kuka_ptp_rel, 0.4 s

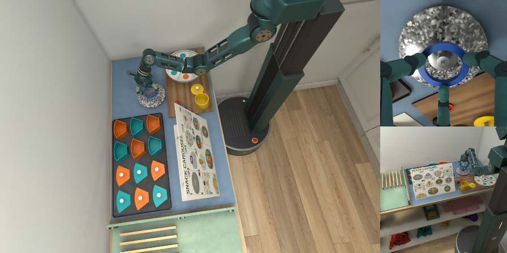R joints 6 43 74 21 -83 150, 645 -19 73, -1 0 -100, -88 -47 1, 62, tips 0 -37 152, 35 20 153, -35 20 153. Torso joints 669. Base. Camera 434 668 1117, 1 -37 -93, -99 14 -6

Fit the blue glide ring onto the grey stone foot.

PTP_REL {A1 -0.01, A2 -0.44, A3 -0.66, A4 0.05, A5 1.02, A6 -0.40}
GRIP(46.6)
